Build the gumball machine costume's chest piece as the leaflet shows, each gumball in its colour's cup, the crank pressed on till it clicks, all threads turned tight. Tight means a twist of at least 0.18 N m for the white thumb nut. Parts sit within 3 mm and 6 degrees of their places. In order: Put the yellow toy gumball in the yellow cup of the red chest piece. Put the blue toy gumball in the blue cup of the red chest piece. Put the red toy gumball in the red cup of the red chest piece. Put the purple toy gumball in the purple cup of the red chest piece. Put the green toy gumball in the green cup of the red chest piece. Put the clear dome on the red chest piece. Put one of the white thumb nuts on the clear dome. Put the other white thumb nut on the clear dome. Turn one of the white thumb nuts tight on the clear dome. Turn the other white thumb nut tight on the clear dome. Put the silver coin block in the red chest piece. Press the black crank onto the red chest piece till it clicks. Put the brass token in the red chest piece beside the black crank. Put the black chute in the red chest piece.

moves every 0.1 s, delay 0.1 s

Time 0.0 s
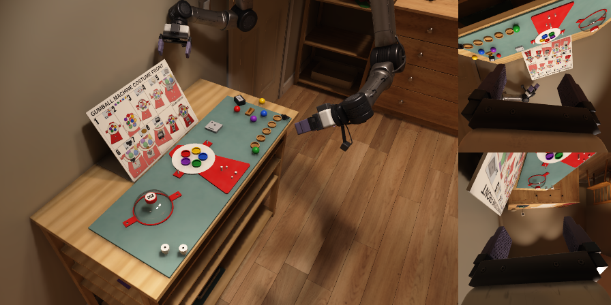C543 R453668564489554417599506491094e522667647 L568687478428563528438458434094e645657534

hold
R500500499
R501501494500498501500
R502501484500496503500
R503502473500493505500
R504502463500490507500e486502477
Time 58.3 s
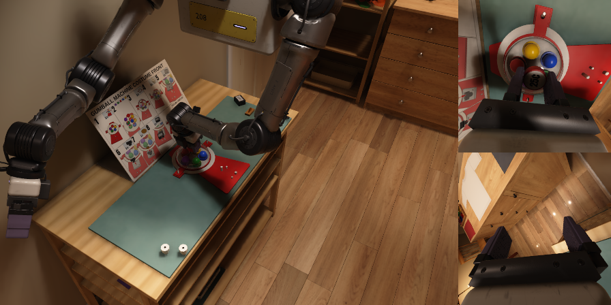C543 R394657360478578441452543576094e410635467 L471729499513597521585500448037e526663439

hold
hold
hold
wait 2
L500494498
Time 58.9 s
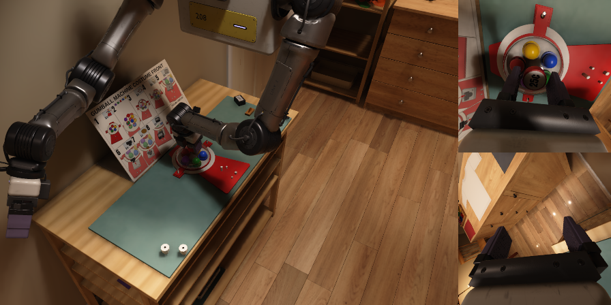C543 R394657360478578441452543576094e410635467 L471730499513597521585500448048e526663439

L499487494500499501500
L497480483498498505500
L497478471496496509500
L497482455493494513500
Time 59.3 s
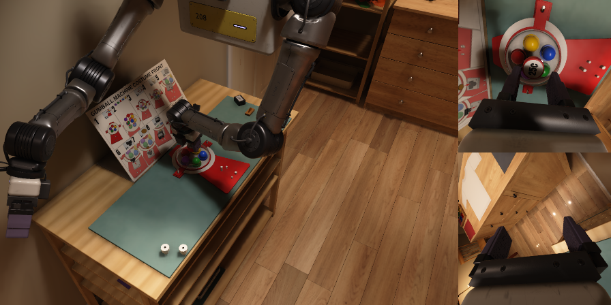C543 R394657360478578441452543576094e410635467 L470722493506598519587505450048e529662432

L497488444491492516490
L498493438490491517500
L499496437491490516500
L499498436492491514500
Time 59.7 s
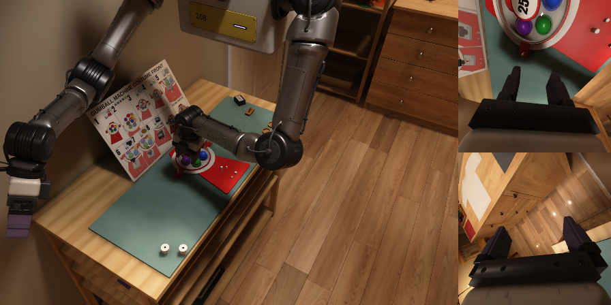C543 R394657360478578441452544576094e410635467 L469719468481598506590520460044e542658417

L499500436492491510500
L500503436494491506500
L501506437496491502500
L503508436498492498500
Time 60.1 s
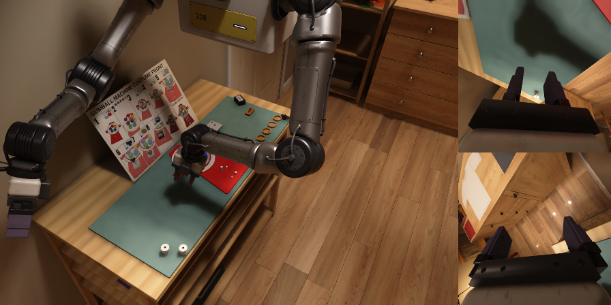C543 R394657360478578441452544576094e410635467 L469720441471596494592526470038e551652407

L503509437500492494500
L503512439502492491500
L504514441504492489500
L504515444506492488500
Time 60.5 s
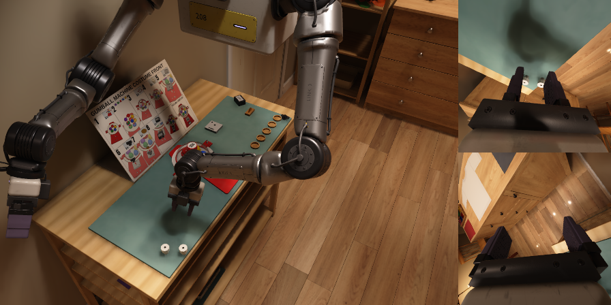C543 R394657360478578441452544576094e410635467 L470725415484598494597515481038e550646400

L504514448506493488500
L503512461505495490500
L502508475503497493500
L501504488501498496500
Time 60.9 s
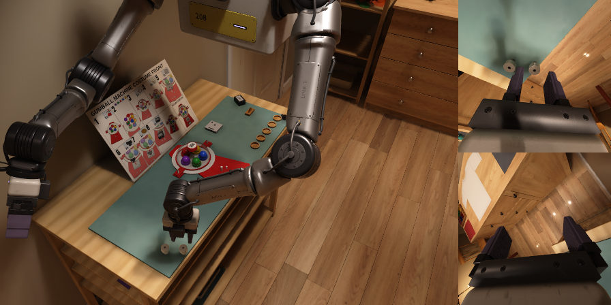C543 R394657360478578441452543576094e410635467 L471730398498600500599502490038e543643399

hold
hold
hold
hold
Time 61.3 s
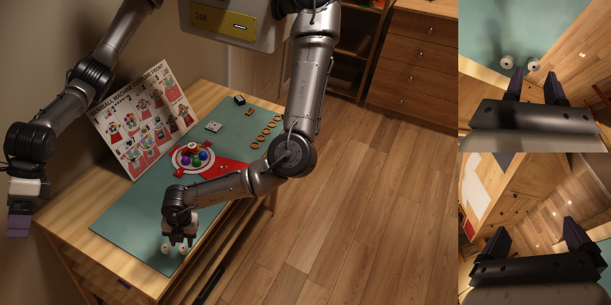C543 R394657360478578441452543576094e410635467 L471730397500600500600500491038e542643399

L500504500
L499509500
L499516501
L499520500500501499500
L499520500
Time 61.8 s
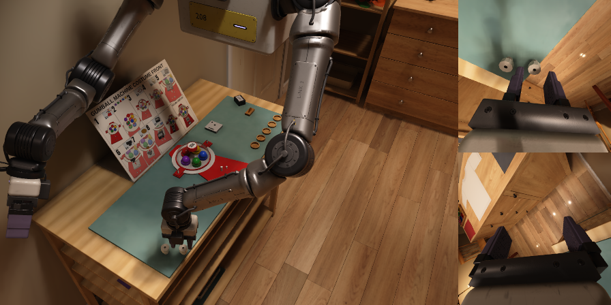C543 R394657360478578441452543576094e410635467 L471735397500600500600500490038e539645402

L499517500500500500481
L500512500
L501506500
L500502499
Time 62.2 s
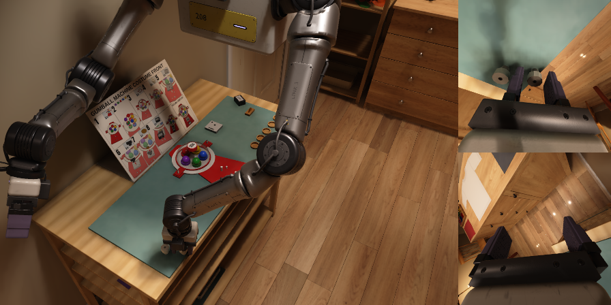C543 R394657360478578441452543576094e410635467 L471741397500600501599500490036e537647405

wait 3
L500500500500500500495
hold
hold
L499495502499500501500
L498489507498500502500
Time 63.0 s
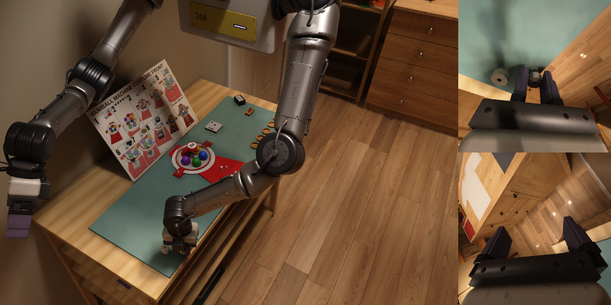C543 R394657360478578441452543576094e410635467 L471741397500600500600500490024e537647404

L496482517497500506500
L494479529495499510500
L491481542494499513500
L489484552494499514500
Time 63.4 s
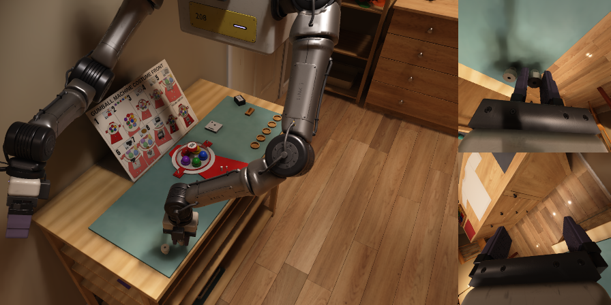C543 R394657359478578441452544576094e410635467 L469733406489599494599510491024e545648403

L488487557496499513500
L489489557498498511500
L489493557501499508500
L490496558503499504500
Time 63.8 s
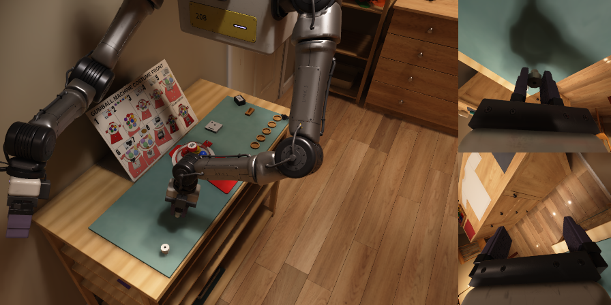C543 R394657360478578441452544576094e410635467 L464728429472596489596527492024e549654411

L490499559505499500500
L491501559506499496500
L492504558505499491500
L494507557504499487500
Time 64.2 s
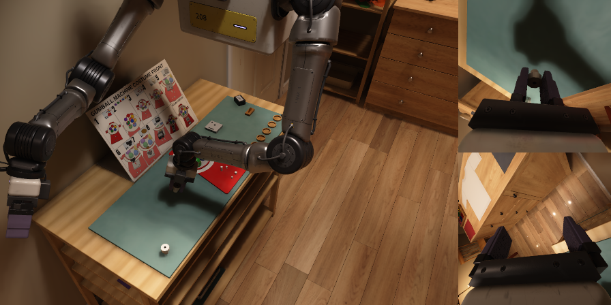C543 R394657360478578441452543576094e410635467 L461728454475597495597525495024e541661423

L495510553504499485500
L496511547503499485500
L497510533501499488500
L498507521501499492500
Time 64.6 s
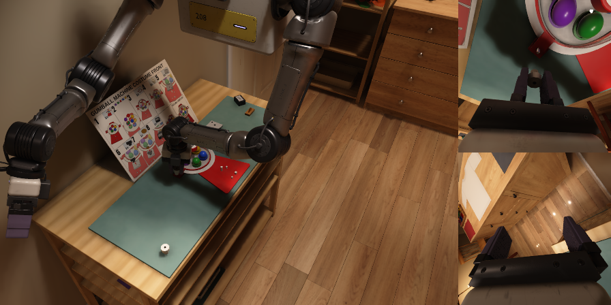C543 R394657360478578441452543576094e410635467 L459732475495600499600505497024e528664438

L500504508
L500502502500500499500
hold
hold
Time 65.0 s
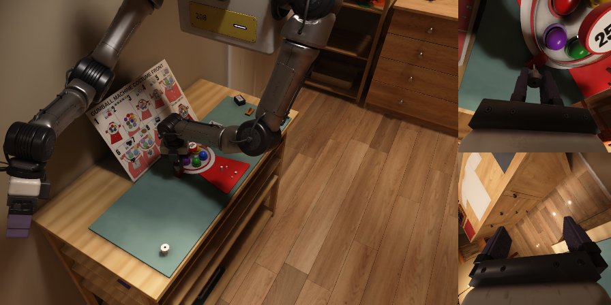C543 R394657359478578441452544576094e410635467 L459734479500600500600500498024e526664440

hold
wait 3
L500502500
L500504500
L500505501
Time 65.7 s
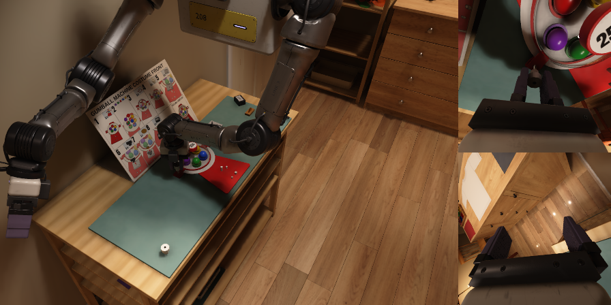C543 R394657360478578441452543576094e410635467 L459735479500600500600500498024e526664440

L500505501501500500500
L501506500
L501507500
L500505500
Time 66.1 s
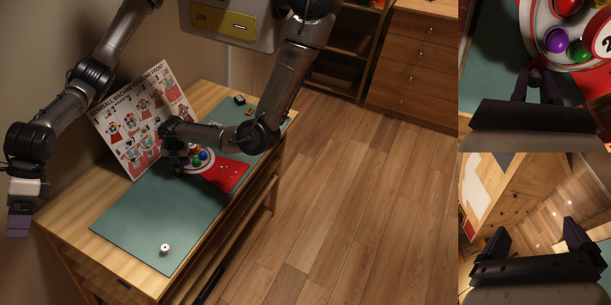C543 R394657360478578441452543576094e410635467 L459737479500600500600500498024e526664441

hold
L500501500
hold
hold
L500500500500500500510
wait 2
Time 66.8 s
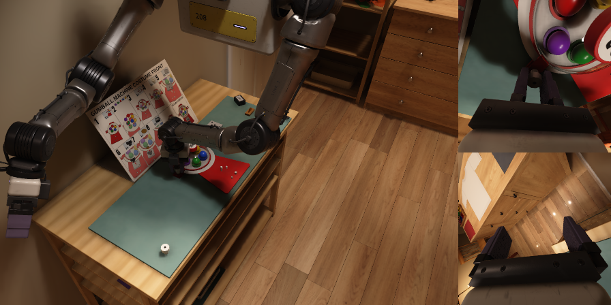C543 R394657360478578441452543576094e410635467 L459738479500600500600500498024e526664442

hold
hold
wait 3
L500495499
L500488496500500502500
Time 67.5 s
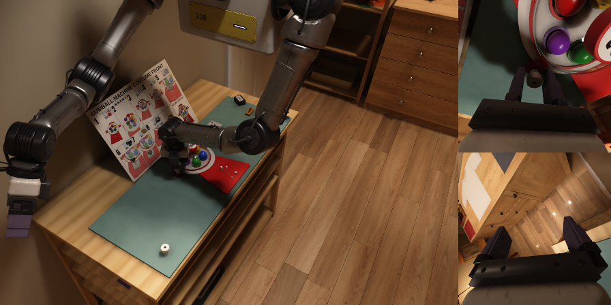C543 R394657360478578441452543576094e410635467 L459737479500600500600500498034e526664441

L499481485499498506500
L498478473499496509500
L497480459499495513500
L496484450498494516504
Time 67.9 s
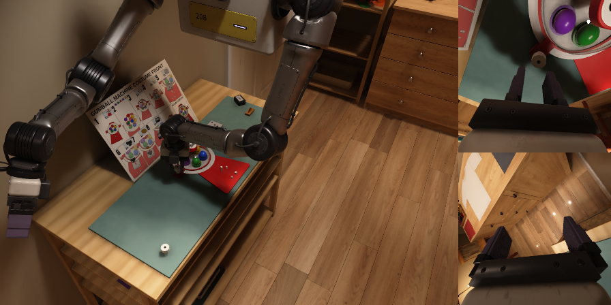C543 R394657360478578441452544576094e410635467 L458728469488599499599512502034e533663431

L497488444497493515500
L498490443497492512500
L498493442498493508500
L499496442498493504500e511487475
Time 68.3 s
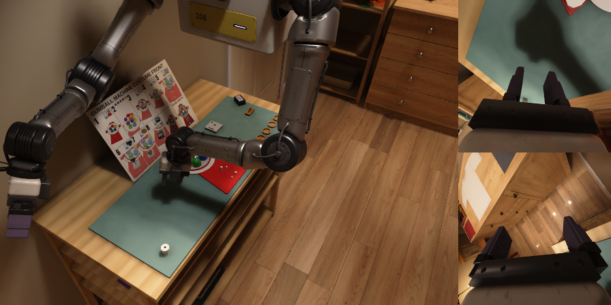C543 R394657360478578441452544576094e410635467 L456724445471595493595530512038e544659419

L499500442499492500500e503486477
L500503443500492496500
L501506443502493492500
L502507444504493488500
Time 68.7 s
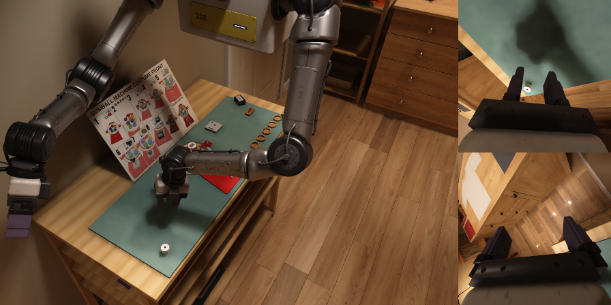C543 R394657360478578441452544576094e410635467 L456725420476597491594525522038e543653410

L502510447506493486500
L502511452507494485500
L503509464506495488500
L502505477504496492500
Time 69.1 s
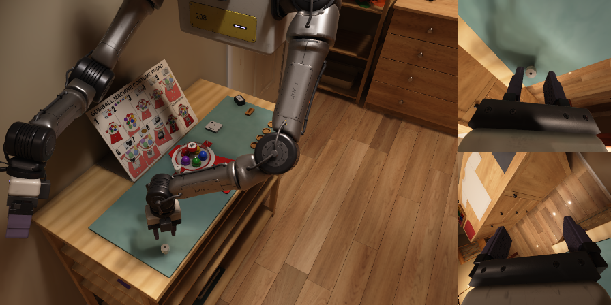C543 R394657359478578441452543576094e410635467 L457729400496600498595504532038e533648407

L502503489502498495500
hold
hold
hold
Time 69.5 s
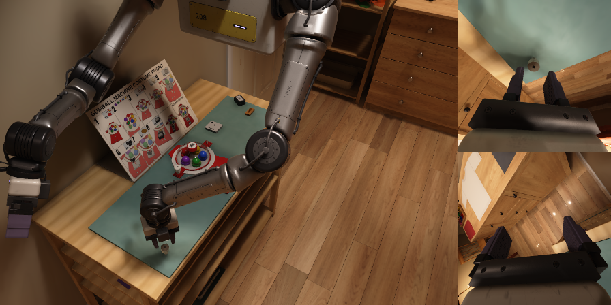C543 R394657360478578441452543576094e410635467 L457730398500600500594500534038e530647408

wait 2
L500504500
L499509499
L499516499
L499520500
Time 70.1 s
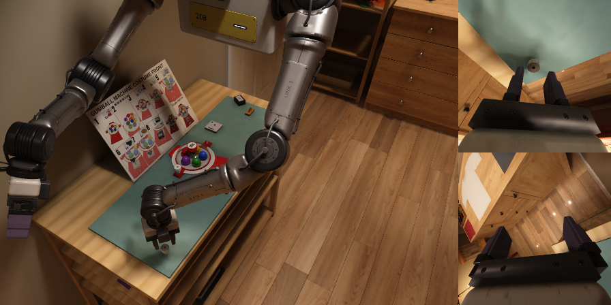C543 R394657360478578441452543576094e410635467 L457732397500600500594500534038e528648410

L500520500
L499516500500500501481
L499511499
L500506500
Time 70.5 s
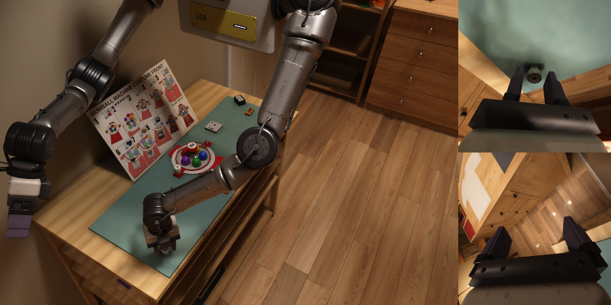C543 R394657360478578441452543576094e410635467 L457740397500600500594500534038e523649414

L500503500
hold
hold
hold
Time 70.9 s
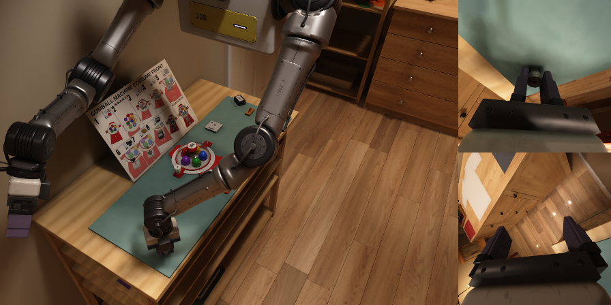C543 R394657360478578441452543576094e410635467 L457741397500600500594500534024e523649414

hold
L500495503499501501500
L498488508497501504500
L495479518495501509500
L491473530493501513500
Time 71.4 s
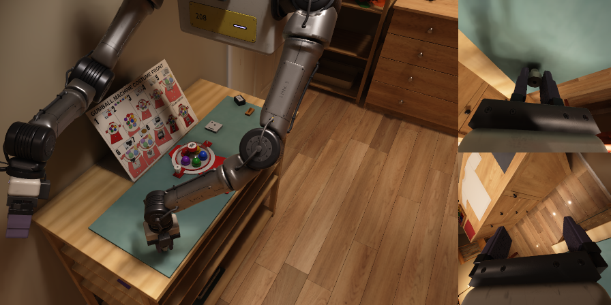C543 R394657359478578441452544576094e410635467 L456736401493600496594508532024e530650411

L488471541493502515500
L486472548494503516500
L486474552496503512500
L486477555499503507500
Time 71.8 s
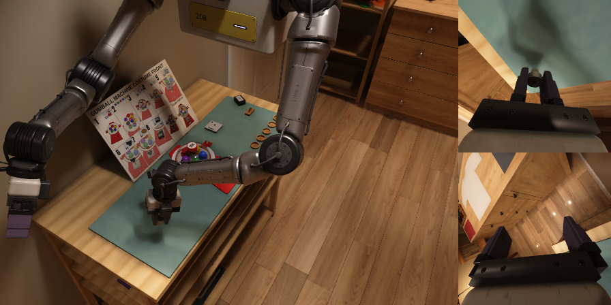C543 R394657360478578441452544576094e410635467 L451725420473596488592529527024e540654412

L486482557503503499500
L489487558505503492500
L491492556506503486500
L492495552506503482500
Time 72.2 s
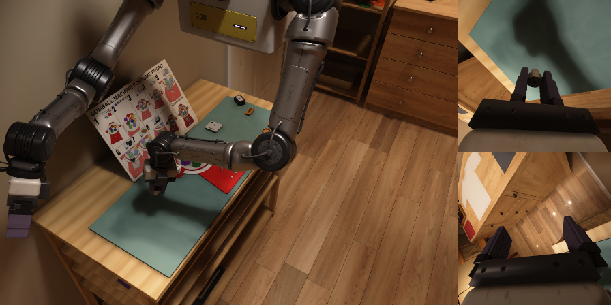C543 R394657360478578441452543576094e410635467 L447719444481598495595520525024e531657420

L494497540505502483500
L496498527503501487500
L500500513501501493500
hold
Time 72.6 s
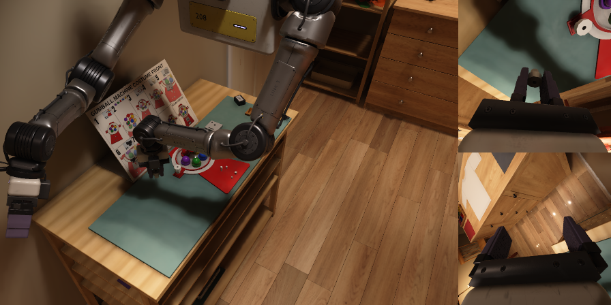C543 R394657360478578441452543576094e410635467 L445718456500600499597500523024e520656428

hold
hold
B499500500
B493500500
B483500500
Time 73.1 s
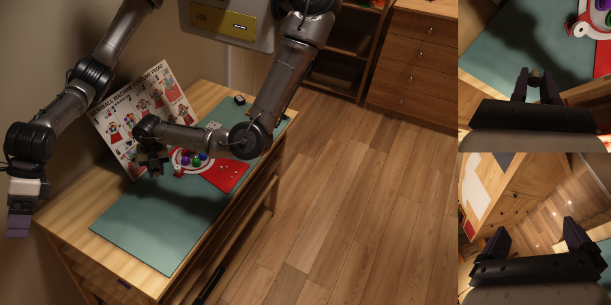C543 R394657360478578441452544576094e410635468 L445718456500600499597500523024e521656429

B471500500
B459500500
B449500500
B442501500
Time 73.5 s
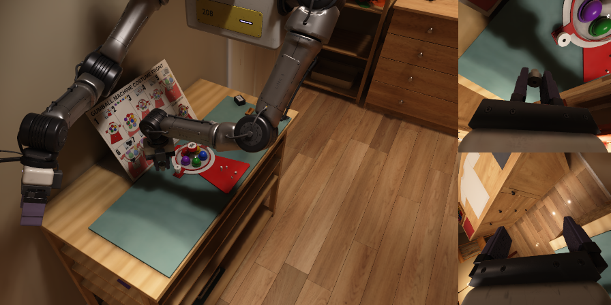C543 R401657371478578441452543576094e418635481 L452718468500600499597500523024e529656442

B437501500
B433500500
B432500500
B435501500
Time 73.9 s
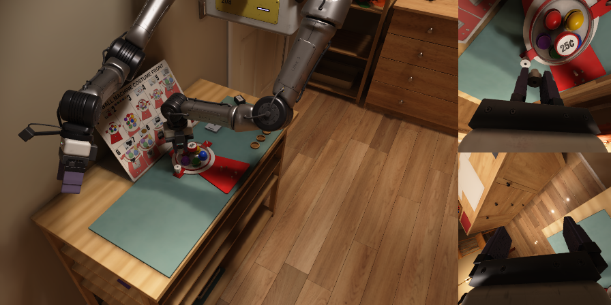C543 R415657394478578441452543576094e432635505 L466718491500600499597500523024e543656466

B439501500
B446500500
B454500500
B464500500
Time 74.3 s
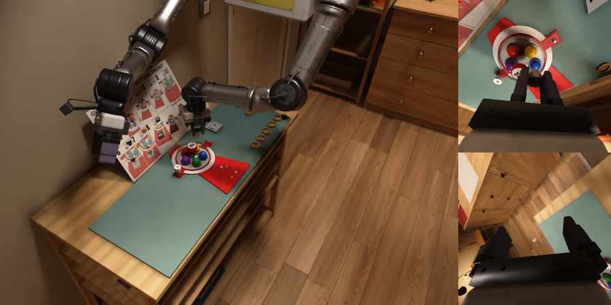C543 R428657416478578441452543576094e445635525 L479718513500600499597500523024e555656486

B476500500
B489500500
hold
hold
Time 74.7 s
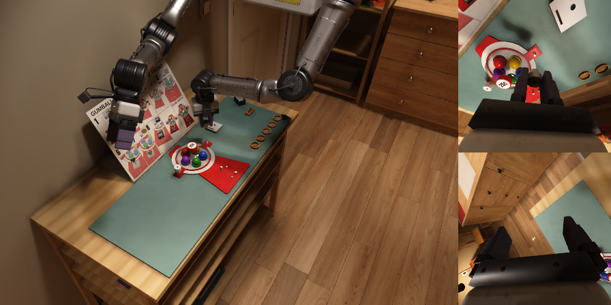C543 R433657424478578441452543576094e448635531 L484718520500600499597500523024e559656492

hold
hold
hold
hold
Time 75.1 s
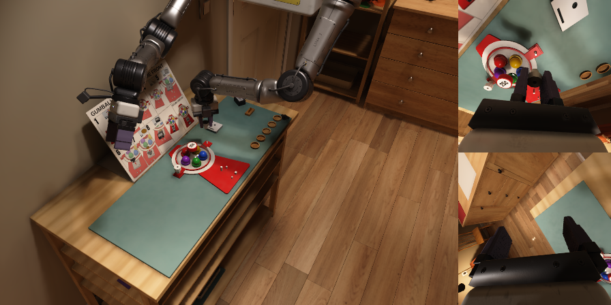C543 R432657423478578441452543576094e448635530 L483718520500600499597500523024e558656491

R500500500500500500460 L500504500
R500500500500500500460 L500510500
R500500500500500500460 L501517501
L501523502
L501526502501500500500
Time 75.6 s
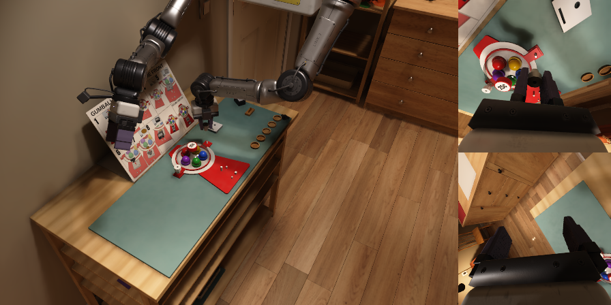C543 R432657423478578441452543576089e448635530 L484723520500600499597500523024e558657494

R500500500500500500460 L501525502
R500500500500500500461 L501519501500499500500
L501513501
L499506500
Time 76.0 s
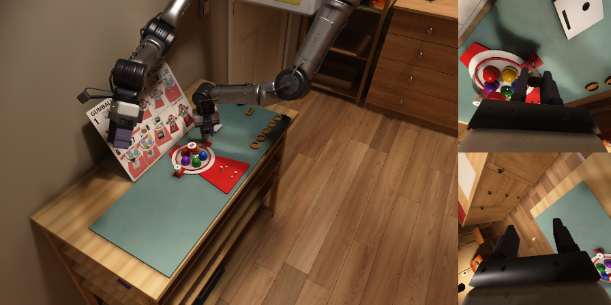C543 R433657423478578441452543576053e448635530 L484732521500600500597500524024e557658498

hold
hold
hold
hold
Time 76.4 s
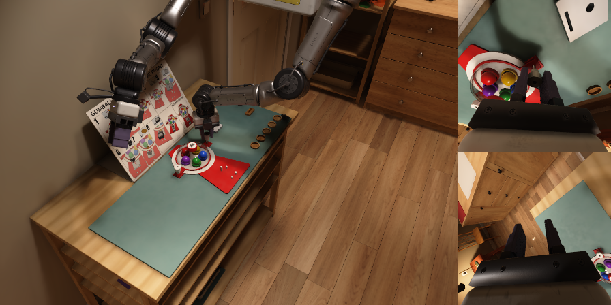C543 R433657423478578441452543576036e448635530 L484733520500600500597500524024e557658498

hold
hold
L500500499
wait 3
R501503501
R506516506503498500500
R514539516509495499500e499508509
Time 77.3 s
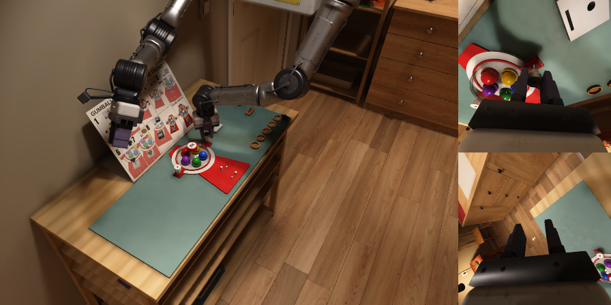C543 R433659424478579442451542576036e448636531 L484733520500600500597500524024e557658498

R523565529515492498500e497512515
R529586544520490497500e497517521
R534599560524488496500e499521526
R534601573526488495500e499521528
